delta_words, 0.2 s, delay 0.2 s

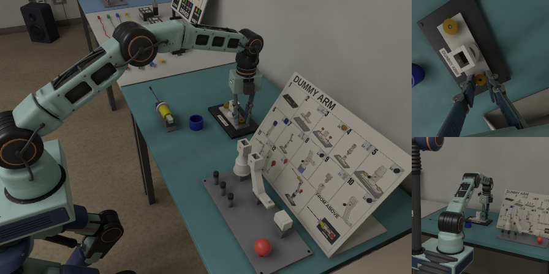R 128 670 913, 0 100 0, 98 0 20, 24. Base. Camera 716, 0 64 77, 100 0 0

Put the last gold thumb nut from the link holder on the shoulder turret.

R away 1 cw 50 close 9 B500500500
